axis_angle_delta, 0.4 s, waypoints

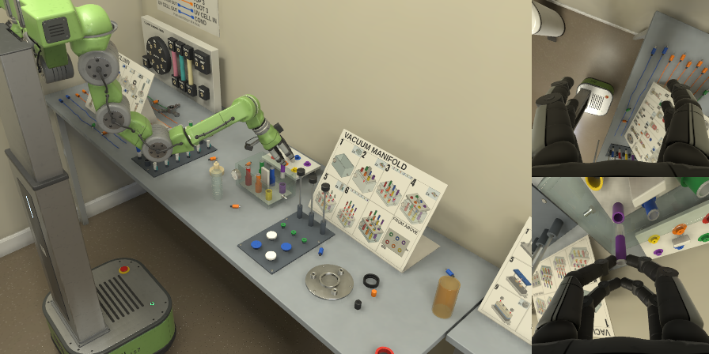R 590 -442 157, 49 -26 -83, 47 88 1, 9, tips 18 -11 146, 18 14 147, -18 6 144, -18 -6 144. L 121 686 285, 0 -1 -100, 95 32 0, 126, tips 18 74 147, 18 -74 147, -18 -74 147, -18 74 147. Base. Camera -469 -1647 1204, 51 64 -58, 78 -63 0

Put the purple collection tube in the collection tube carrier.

right position: -0.2 -0.2 -1.8; rotation: -0.48 -0.03 -0.88 0.5; gripper: 0.0; thumb: 0.0 1.2 -0.5; index: 0.0 -1.8 -0.8; middle: 0.0 -0.8 -0.3; ring: 0.0 0.8 -0.4
left position: 0.0 0.0 0.0
base: 0.0 0.0 0.0
